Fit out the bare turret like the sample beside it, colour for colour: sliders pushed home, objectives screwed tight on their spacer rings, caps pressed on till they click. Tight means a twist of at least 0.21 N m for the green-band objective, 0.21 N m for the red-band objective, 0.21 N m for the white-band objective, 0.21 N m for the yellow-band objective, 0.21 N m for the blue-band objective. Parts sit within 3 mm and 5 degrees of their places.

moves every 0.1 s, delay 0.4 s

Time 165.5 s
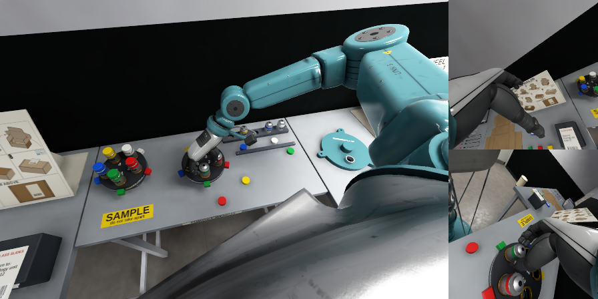C553 R487617314500600501414501449038t515520625i523573625m507573625e573543331 L375516267500600500552500415096t515512623i521394624m504394625e377522200 E469554

R500500500500440499500
R500499500501440499500e446498497
R500500500501440499500
R500500500501440499500e454495491
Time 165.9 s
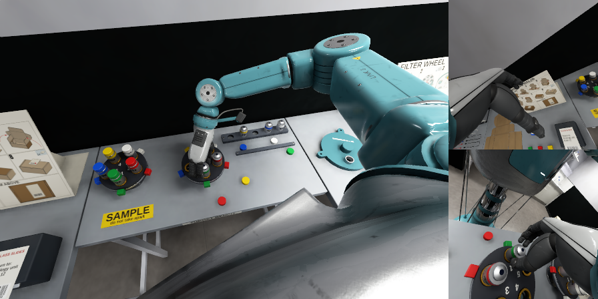C553 R487618314499600500470500405038t515520625i523573625m507573625e560547333 L375516267500600500552500415096t515512623i521394624m504394625e377522200 E469554

R500501500502442499500t500504500i500498500m500497500
R500502501502451499500t500505500i500496500m500495500
R500504501501463499500t500505500m500495500e481495494
R500503501501480500500t500500499i500496500m500495500
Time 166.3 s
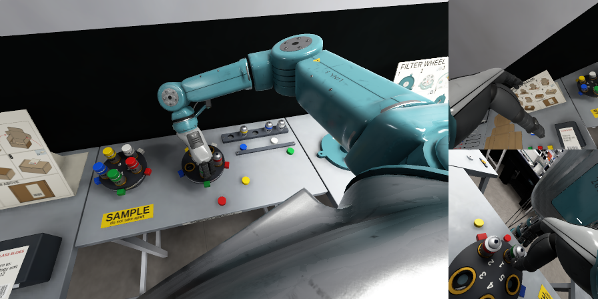C553 R487617314499600499555500416038t515520625i523573625m507573625e539548332 L375516267500600500552500415096t515512623i521394624m504394625e377522200 E469554

R500501500501493500500t500499500i500496500m500495500
Ri500496500m500495500
Ri500496500m500499500
R500500500500504500500i500496500m500501500
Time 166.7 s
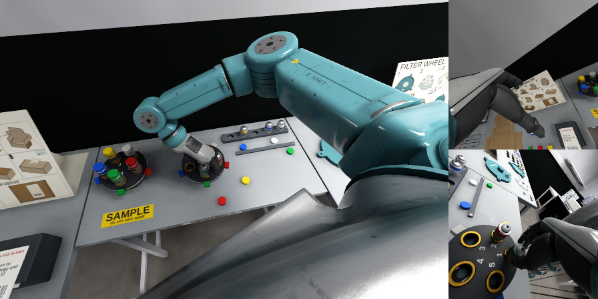C553 R487618314500600500594500467030t515524625i523570625m507568625e526546329 L375516267500600500552500415096t515512623i521394624m504394625e377522200 E469554

R500500501500517500500t500506499i500499500m500497499
R500500501500531501500t501514497i499496498m500493497
R500501500500545501500t501516496i499494498m499491497e523505507
R500500500500555500500
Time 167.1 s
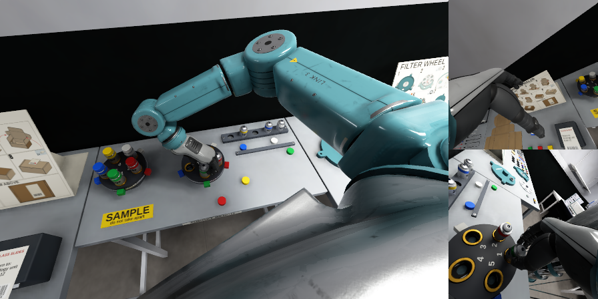C553 R487618314500600500595500469028t515522625i524566625m507565626e525545328 L375516267500600500552500414096t515512623i521394624m504394625e376522200 E469554

R500500500500559500500t502516496i499493498m499491497
R500500500500560501500t502518495i499492497m500491496e548502508
R501500500499560501500t503520494i499490497m500490496
R501500500499559501500e553496502
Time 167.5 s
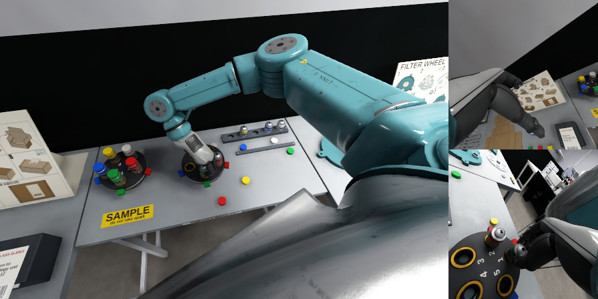C553 R487619314500600501566501425025t515525624i524566625m506565625e531547330 L375516267500600500552500414096t515512623i521394624m504394625e377522200 E469554

R501500500500559500500i498491498
R501500500500557500500
R502500500499548501500e536487495
R502500500500538501500
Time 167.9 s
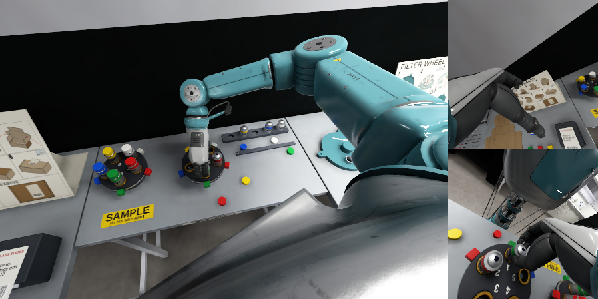C553 R487619314500600501494501400024t514525624i524565625m506564625e551548333 L375516267500600500552500414096t515512623i521394624m504394625e377522200 E469554

R502500499500534501500
R502500498500533501500e516497496
R501500498499532500500e517515494
R501500498500532500500e518530491
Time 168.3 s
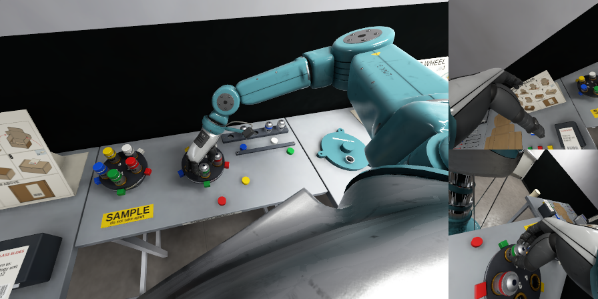C553 R486619314501600501424501436024t515526624i523566625m506565625e569544332 L375516267500600500552500414096t515512623i521394624m504394625e377522200 E469554

R501500498500533500500e515536489
R501500498500541500500e508544486
R501500498501549500500
R501500498501555500500
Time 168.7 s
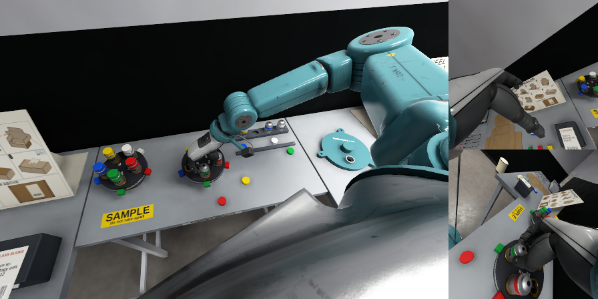C553 R487619314500600500402500480024t514526624i523566625m506565625e576544330 L375516267500600500552500415096t515512623i521394624m504394625e377522200 E469554

R500500499501558501500t503516496
R500499499501553501500t501507499i499496499m500495499
R500499498500543500500t499500500i500501500m500501500
R500498498500517499500t499499500
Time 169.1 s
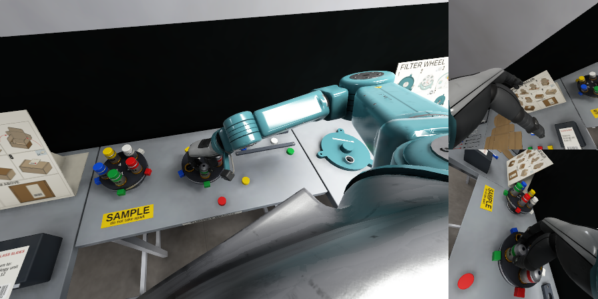C553 R487619314501600500412500548024t514527624i523566625m506565625e579561326 L375516267500600500552500414096t515512623i521394624m504394625e377522200 E469554

R500496498501486499500t500499500i500502500m500502500e510490505
R501497499501462500500t501498500i500502500m500502500e533474507
R501499500500448500500t501496500i500504500m500503500
R500499500500444500500i500504500m500506499
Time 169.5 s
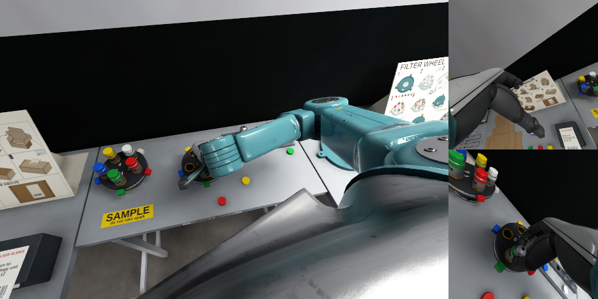C553 R487619314499600499463500593027t514525624i524567626m506567626e563575323 L375516267500600500552500415096t515512623i521394624m504394625e377522200 E469554

R500499499500445500500i500503500
R500499500500450500500m501503500e511463508
R500499501500457501500e497458512
R499499501499463501500m500499500e488461512
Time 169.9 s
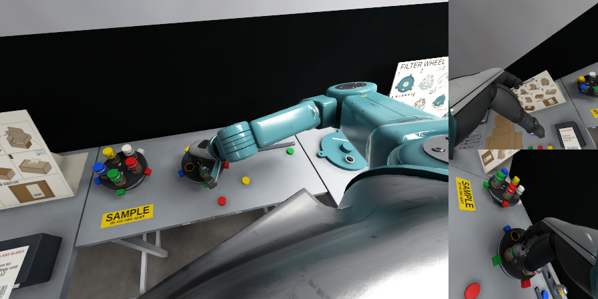C553 R487618314501600500418500557033t514522624i524571626m506570626e574567325 L375516267500600500552500414096t515512623i521394624m504394625e376522200 E469554

R500500501499465500500m500499500
R500500502500465500500
R500500501500464500500
R499499500500463500500
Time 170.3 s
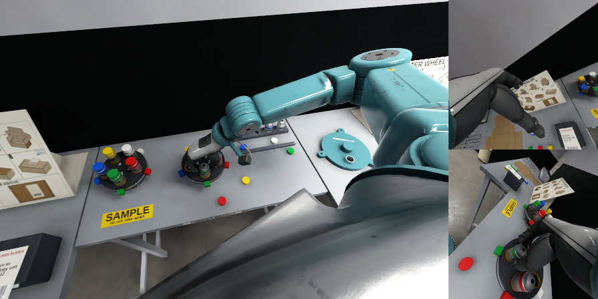C553 R487618313500600501400500497038t515521624i524573626m507574625e580551328 L375516267500600500552500415096t515512623i521394624m504394625e377522200 E469554

R499499499500456500500e470506506
R499500499500447499500
R499500500500442500500
R500500500500441500500e448504501
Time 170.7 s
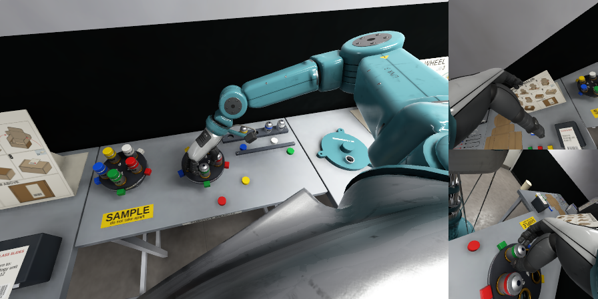C553 R487618314500600501418500442037t515521624i524573626m507573625e573546331 L375516267500600500552500415096t515512623i521394624m504394625e377522200 E469554

R500500499501440499500
R500500500501440499500e447496495
R500501500501440499500
R500500501502440499500i500498500m500499500e459493491
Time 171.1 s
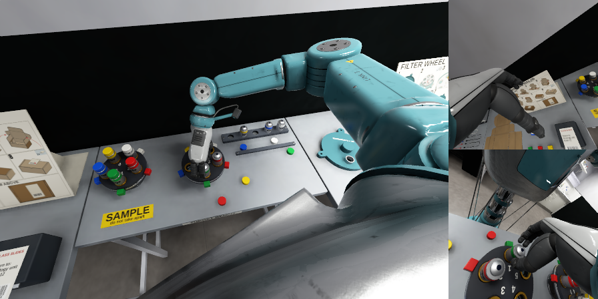C553 R487618314499600500483500401037t515521624i524573626m507573625e557549333 L375516267500600500552500415096t515512623i521394624m504394625e377522200 E469554

R500501501502447499500t501504500i500494500m500495500
R500503500501458499500m500495500
R500504500501484500500i500494500m500495500
R500502501501514500500t500499500i500494500m500495500e505500502
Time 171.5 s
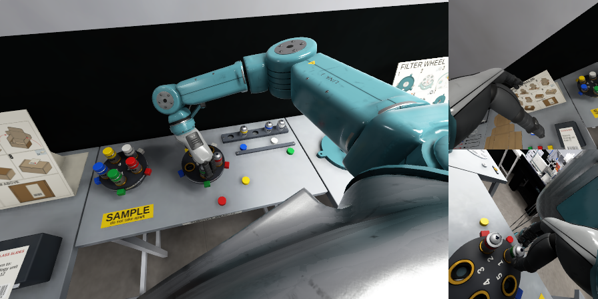C553 R487618314499600499566500425037t515521624i524573626m507573625e536549331 L375516267500600500552500415096t515512623i521394624m504394625e377522200 E469554

R501501501500538500500i500499500m500495500
R500500501500552500500m500495499
R500500500500558501500t500502500i500497499m500499499e538504509
R500500500500559501500t501510498i499492498m500495498
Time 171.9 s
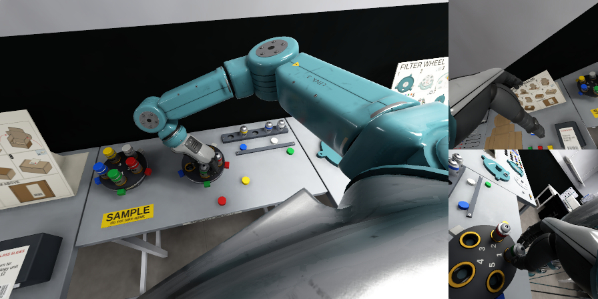C553 R487619314500600500591500458029t515524624i524567626m506568625e527548329 L375516267500600500552500415096t515512623i521394624m504394625e377522201 E469554

R500500501500560500500t501518496i499489497m499492497
R500500501500560500500t502521495i498488497m499490496e554500502
R500500501500560501500i498489497m499490496
R500500501500559501500i498489497m500489496e552492496
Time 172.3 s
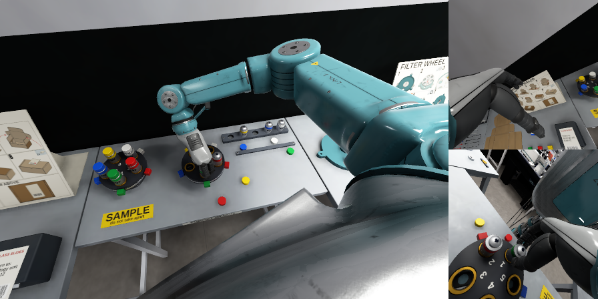C553 R487619314500600501536501407028t515522624i524565626m507565625e538549332 L375516267500600500552500414096t515512623i521394624m504394625e377522200 E469554

R501500501499552501500i498488496
R501500501500542501500e529485496
R501500501500536501500
R502500500500534501500
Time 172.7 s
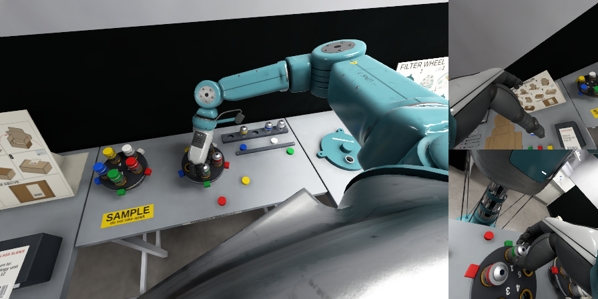C553 R487619314501600501450501413024t514525624i524564626m506565625e560550333 L375516267500600500552500414096t515512623i521394624m504394625e377522200 E469554

R502500499500533500500e517506495
R501500499500533500500e518523492
R501500499500534500500t505519494e516534489
R502501499501540500500e510541487
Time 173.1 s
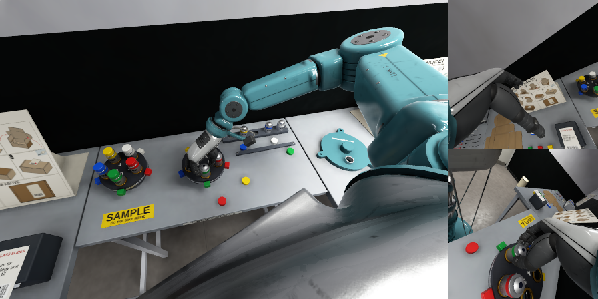C553 R487619314500600500409500459024t514526624i524564626m507565625e573545331 L375516267500600500552500414096t515512623i521394624m504394625e377522200 E469554

R502501499501549500500
R502500499500555501500
R501500499500558501500
R501500499501554500500t502509498i499493498m499494498
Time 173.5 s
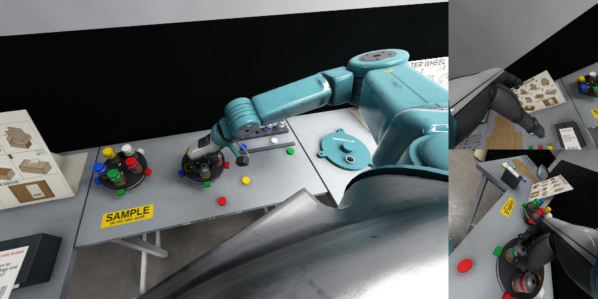C553 R487619314501600500400501501024t513526624i524564626m507565625e579552328 L375516267500600500552500414096t515512623i521394624m504394625e377522200 E469554

R501499498501545500500t499500500i500499500m500500501
R501498498t499499500i500501500m500501500
R501497498501492499500t499499500i500501500m500502500
R501497499501466499500t500498500i499502500m500502499e529477506
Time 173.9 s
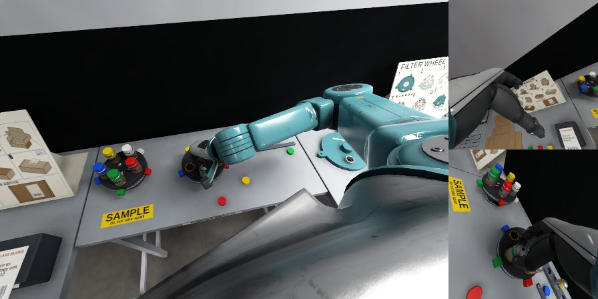C553 R487619314500600499437500578024t515526624i524565626m507565625e573568325 L375516267500600500552500415096t515512623i521394624m504394625e377522200 E469554

R500498499500450500500t500497500i499502499m500502499
R500499499499444500500t500494500i499507499m500506499
R501500499500445500500t501497500i499507499m500506499
R500499500500449500500e514463507
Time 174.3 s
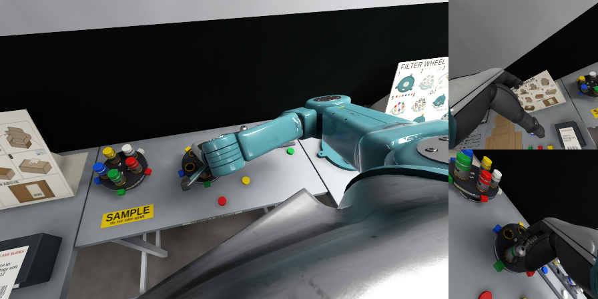C553 R487618314500600500449500586028t514524624i525568626m506568626e564574324 L375516267500600500552500414096t515512623i521394624m504394625e377522200 E469554

R499499500499456501500i500501500m500501500e499458512
R499498501499462501500i500499500m500499500e490461512
R500499502500464500500e485470510
R500499502500465500500i500499500
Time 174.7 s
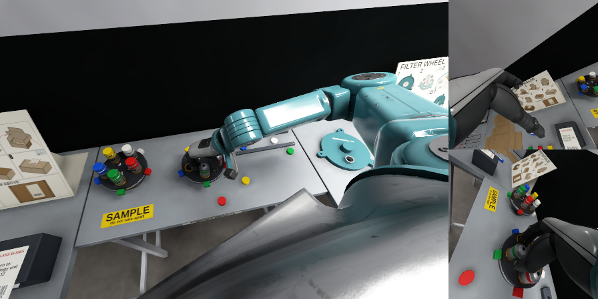C553 R487618313501600501403501524039t515520624i524574625m506574625e580561325 L375516267500600500552500414096t515512623i521394624m504394625e376522200 E469554

R499500501500465500500
R499500500500464500500
R500500499500458500500
R500500499500449500500e462508506
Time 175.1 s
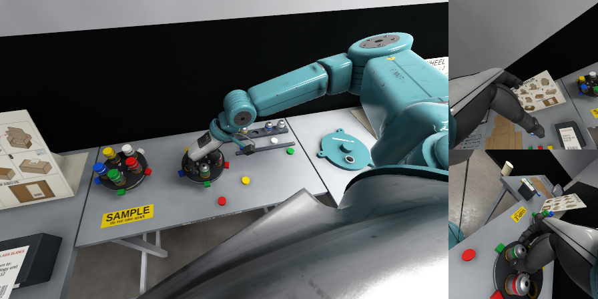C553 R487618314501600501403501474039t515520624i524574625m506574625e577546330 L375516267500600500552500415096t515512623i521394624m504394625e377522200 E469554

R499500499500442500500
R499499500500440499500
R500500500500440499500e445500499
R500500500501440499500
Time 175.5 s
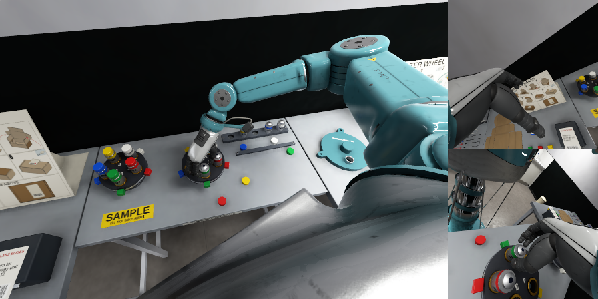C553 R487618314500600501439501421038t515520624i524574625m506574625e568547332 L375516267500600500552500415096t515512623i521394624m504394625e376522200 E469554

R500500500501440499500e452496492
R500501500501440499500
R500501501502446500500t500504500i500496500m500496500e467493492
R500503501502455500500
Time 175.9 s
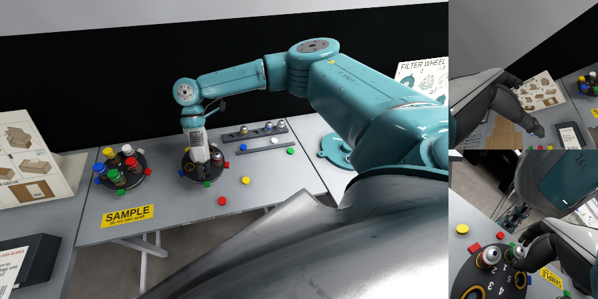C553 R487617314499600500512500401038t515520624i524574625m506574625e547549333 L375516267500600500552500415096t515512623i521394624m504394625e377522200 E469554

R500503501501469499500i500496500m500496500
R500502500501486499500t500503500i500496500m500496500
Rt500500501i500496500m500496500
Rt500498500i500496500m500496500
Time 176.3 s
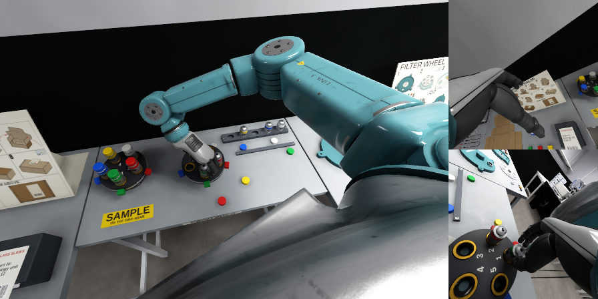C553 R487618314499600499583500444037t515521624i524573625m506573625e530548330 L375516267500600500552500415096t515512623i521394624m504394625e377522200 E469554

Rt500498500i500496500m500496500
R500500500500508500500i500501500m500496500
R500500501500522501500t500501500i500500499m500501500
R500501501500538501500t501509499i499497499m500498499e518503506
